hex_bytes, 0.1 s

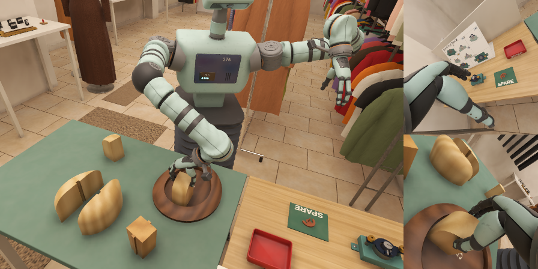R -16 617 561, 0 100 0, -93 0 36, 52, tips 13 6 104, 17 71 105, 3 71 105. L 438 343 706, 0 100 0, -15 0 99, 81, tips 13 10 103, 18 -89 104, 3 -90 105. Base. Camera 721, 5 60 80, 100 -8 0

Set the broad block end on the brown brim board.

7E186574580280688C1B18007B980080084C80080084C800800800800800800800000800800800800800800800800800800800800
